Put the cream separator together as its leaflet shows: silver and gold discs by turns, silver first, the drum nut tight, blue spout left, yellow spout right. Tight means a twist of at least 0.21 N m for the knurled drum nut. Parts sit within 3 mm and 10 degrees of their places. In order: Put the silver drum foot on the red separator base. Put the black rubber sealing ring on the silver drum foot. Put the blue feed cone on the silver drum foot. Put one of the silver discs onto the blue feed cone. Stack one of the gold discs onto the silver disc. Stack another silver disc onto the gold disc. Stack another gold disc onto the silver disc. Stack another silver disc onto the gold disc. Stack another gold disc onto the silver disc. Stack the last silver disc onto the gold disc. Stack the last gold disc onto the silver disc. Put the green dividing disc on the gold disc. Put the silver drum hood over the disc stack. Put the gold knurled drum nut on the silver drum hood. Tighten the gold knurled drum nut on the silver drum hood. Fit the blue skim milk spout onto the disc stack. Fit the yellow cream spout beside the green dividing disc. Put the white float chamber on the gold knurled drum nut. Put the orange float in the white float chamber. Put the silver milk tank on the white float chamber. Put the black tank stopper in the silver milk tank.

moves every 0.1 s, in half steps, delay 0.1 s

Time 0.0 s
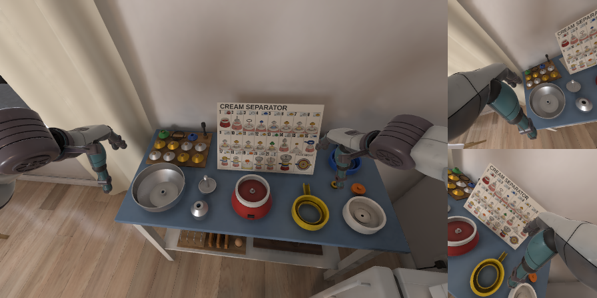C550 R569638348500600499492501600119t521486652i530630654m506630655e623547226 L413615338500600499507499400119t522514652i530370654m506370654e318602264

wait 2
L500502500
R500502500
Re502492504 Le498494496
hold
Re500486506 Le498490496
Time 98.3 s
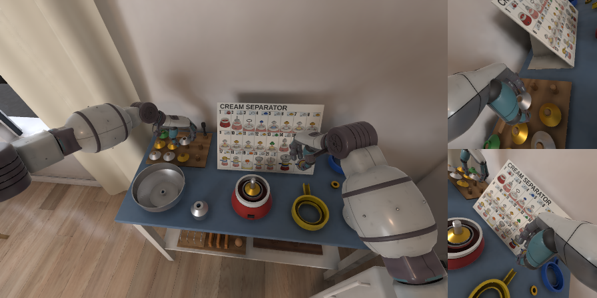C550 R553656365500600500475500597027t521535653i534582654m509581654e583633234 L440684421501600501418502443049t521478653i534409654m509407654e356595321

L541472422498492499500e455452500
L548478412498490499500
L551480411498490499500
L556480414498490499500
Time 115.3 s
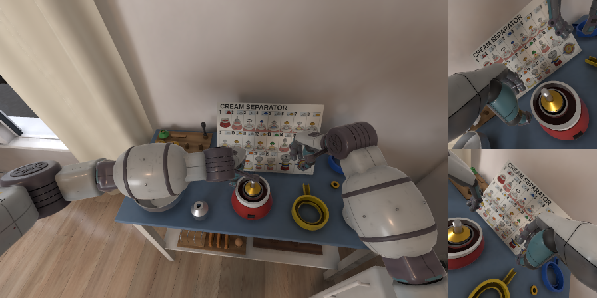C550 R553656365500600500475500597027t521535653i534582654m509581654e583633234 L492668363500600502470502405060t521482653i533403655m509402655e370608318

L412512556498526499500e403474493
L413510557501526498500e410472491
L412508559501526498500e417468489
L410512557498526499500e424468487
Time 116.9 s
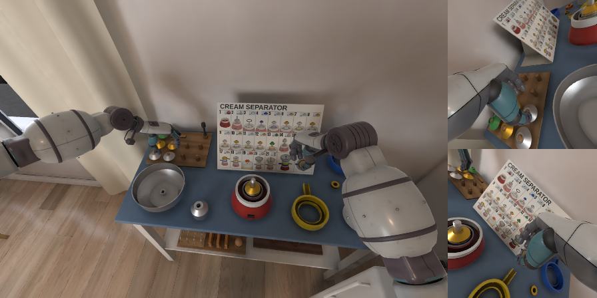C550 R553656365500600500476500597027t521535653i534582654m509581654e583633234 L421681408502600501413502451060t521482653i533403655m509402655e332595310

L488534508e514514502
L496522502e509502502
Le503498503
hold
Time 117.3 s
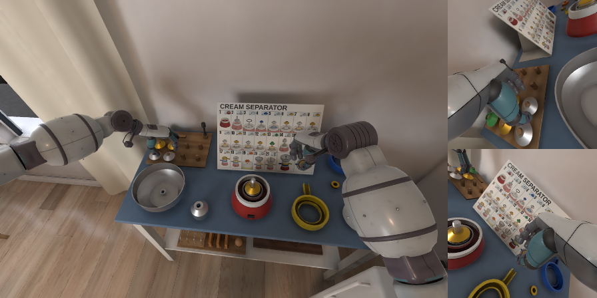C550 R553656365500600500476500597027t521535653i534582654m509581654e583633234 L419685409502600501412502452060t521482653i533403655m509402655e334596310

hold
hold
hold
hold
L502510501
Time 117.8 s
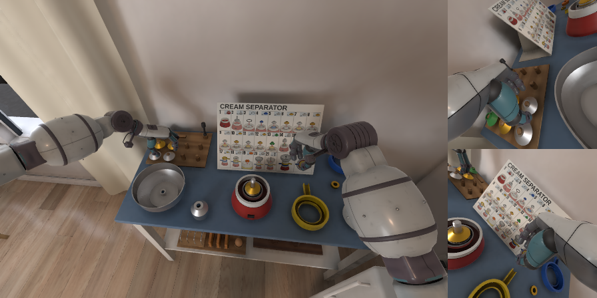C550 R553656365500600500476500597027t521535653i534582654m509581654e583633234 L419685409502600501412502452060t521482653i533403655m509402655e334596310

L500522503
L502536501
L502540501
L500536500
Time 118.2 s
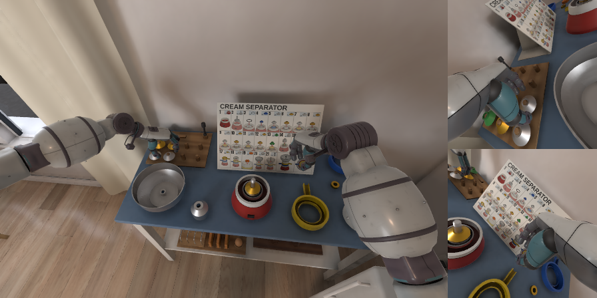C550 R553656365500600500476500597027t521535653i534582654m509581654e583633234 L419690409502600501412502452060t521482653i533403655m509402655e336599310

L499526502
L500514500
hold
L500500500
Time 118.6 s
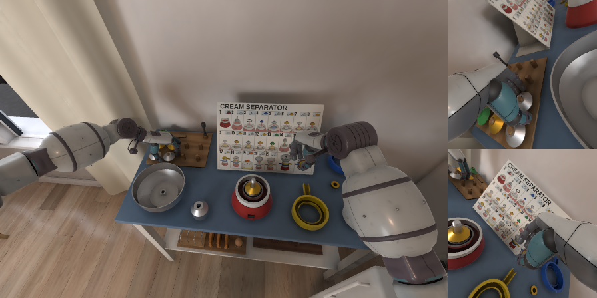C550 R553656365500600500476500597027t521535653i534582654m509581654e583633234 L419696409502600501412502452060t521482653i533403655m509402655e338603310

hold
hold
hold
hold
Lt500496500i500504500m500504500
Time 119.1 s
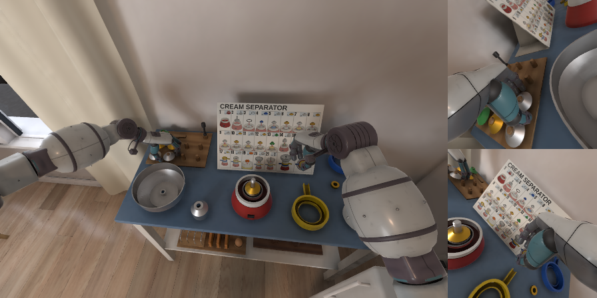C550 R553656365500600500476500597027t521535653i534582654m509581654e583633234 L419696409502600501412502452060t521482653i533403655m509402655e338603310

Lt500495500i500505500m500505500
Lt500495500i500505500m500505500
Lt500496500i500505500m500505500
Lt500501500i500501500m500501500
Lt500497499i500501499m500501499
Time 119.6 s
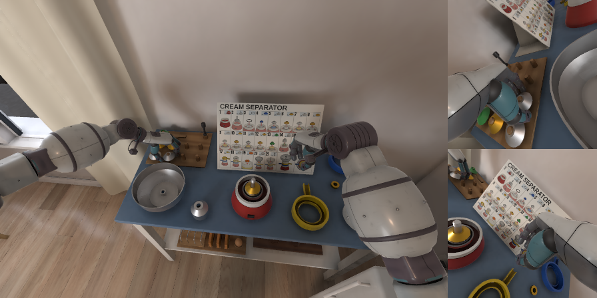C550 R553656365500600500476500597027t521535653i534582654m509581654e583633234 L419696409502600501412502452050t521478653i534408655m509407655e338603310

L500492500
L500476500t500495500i500502500m500502500
L500452500t500496500m500502500e483468507
L501428498t500497500e475454507
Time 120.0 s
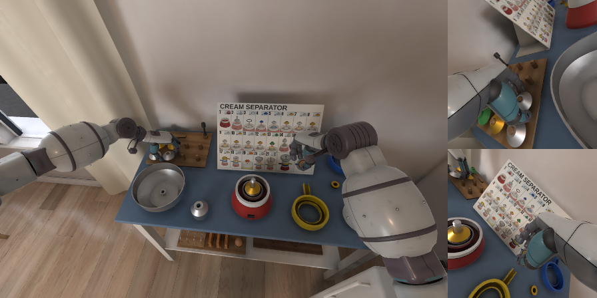C550 R553656365500600500475500597027t521535653i534582654m509581654e583633234 L419692409502600501412502452050t521478653i534408655m509407655e336600310

L516416490e472450508
L539424473498496499500
L562442459497492500500
L576460452500488500500
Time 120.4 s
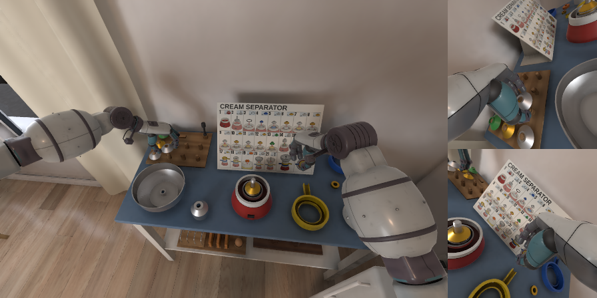C550 R553656365500600500476500597027t521535653i534582654m509581654e583633234 L425676405502600501413502450050t521478653i534408655m509407655e331590311

L587476446500488500500
L587484443498488499500e517480514
L588480444498488499500
L585480444500488500500
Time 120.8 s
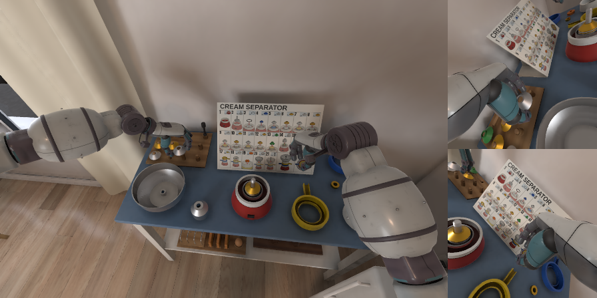C550 R553656365500600500476500597027t521535653i534582654m509581654e583633234 L441671396501600501418502443050t521478653i534408655m509407655e333586314

L588484441500490500500
L587482443500488500500
L585482444500488500500
L587484443500488500500e545514515
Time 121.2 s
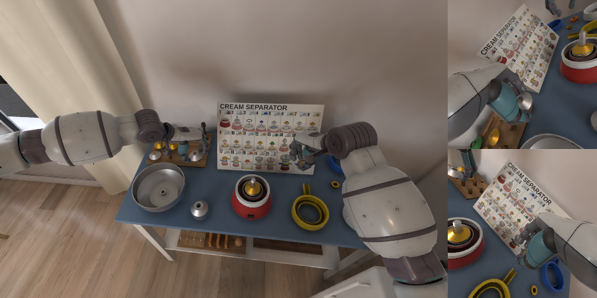C550 R553656365500600500476500597027t521535653i534582654m509581654e583633234 L462666382501600501424501435050t521478653i534408655m509407655e341588317

L587482443500488500500e552512516
L587480443500488500500e556516515
L585480444500488500500e560518513
L587484443500488500500e568518514
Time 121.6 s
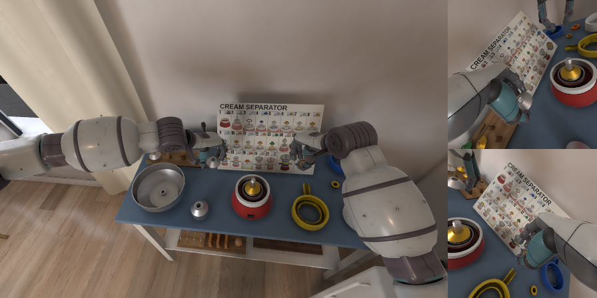C550 R553656365500600500476500597027t521535653i534582654m509581654e583633234 L481662371501600501430502428050t521478653i534408655m509407655e353591321

L587482443500488500500e570516514
L587482443500490500500e576516513
L584484446503490500500e579514510
L580486448503490500500e580512506
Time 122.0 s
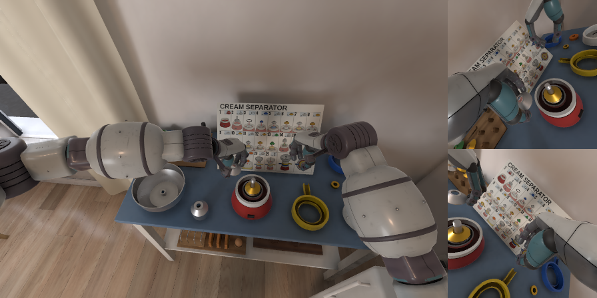C550 R553656365500600500476500597027t521535653i534582654m509581654e583633234 L497659360501600501436501423050t521478653i534408655m509407655e365594323

L564494457500490500500e567512502
L541510472
L519518487500498500500
L505510497
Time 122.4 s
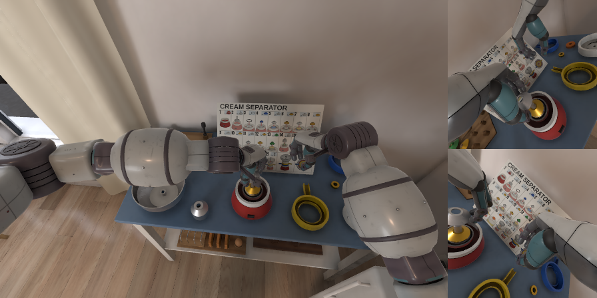C550 R553656365500600500476500597027t521535653i534582654m509581654e583633234 L512659351501600501441501419050t521478653i534408655m509407655e380598324

hold
hold
hold
hold
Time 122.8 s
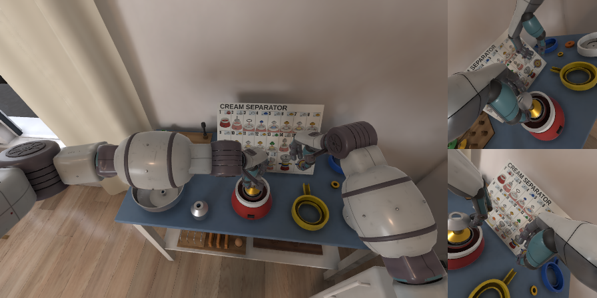C550 R553656365500600500475500597027t521535653i534582654m509581654e583633234 L512660351501600501441502419050t521478653i534408655m509407655e380598324

hold
hold
hold
L500504500500500503500
L501514498t501497500
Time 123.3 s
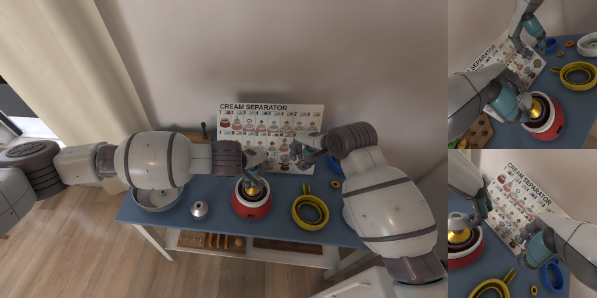C550 R553656365500600500476500597027t521535653i534582654m509581654e583633234 L512660351500600501441501419050t521478653i534408655m509407655e380598324

L501524498
L500534500
L500538500
L500540500e502518491
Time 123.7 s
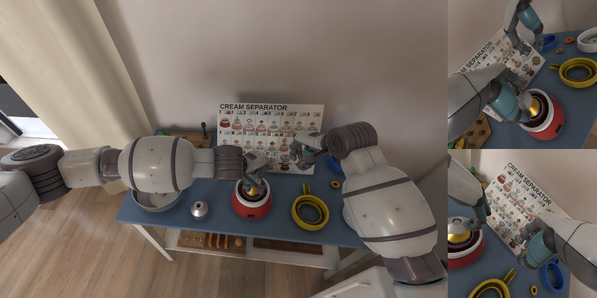C550 R553656365500600500476500597027t521535653i534582654m509581654e583633234 L512667351500600501441501419050t522478653i534408655m509407655e381601322

L500538500e501516493
L500534500e501516493
L500532497e501516493
L500516500e501508496
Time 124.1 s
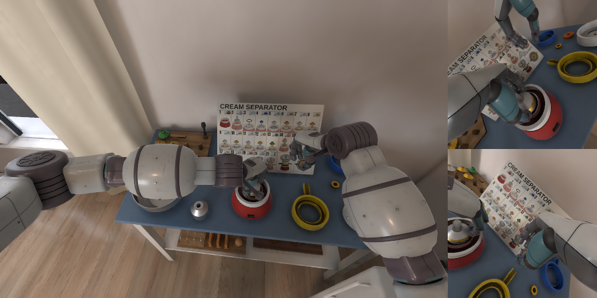C550 R553656365500600500476500597027t521535653i534582654m509581654e583633234 L512674351500600501441501419050t522478653i534408655m509407655e381605321

Le500502500
hold
hold
hold
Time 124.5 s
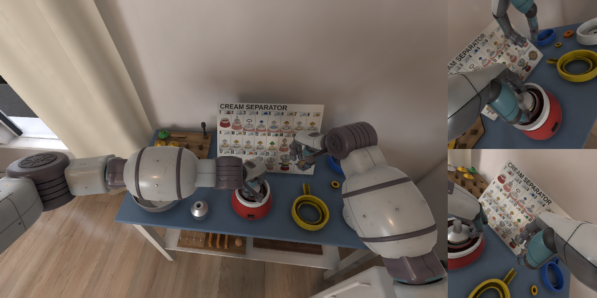C550 R553656365500600500476500597027t521535653i534582654m509581654e583633234 L512675351500600501441501419050t522478653i534408655m509407655e381605321

Lt500499500i500501500m500501500
Lt500501500i500499500m500499500
hold
Lt500501500i500499500m500499500
Lt500501500i500498500m500498500
Lt500503500i500497500m500497500
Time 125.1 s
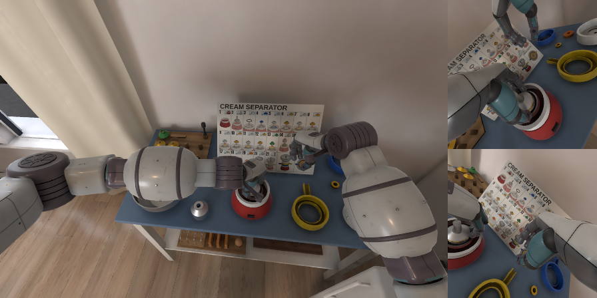C550 R553656365500600500476500597027t521535653i534582654m509581654e583633234 L512675351500600501441501419052t522479653i534407655m509406655e381605321

Lt500503500i500495500m500496500
Lt500502500
hold
hold
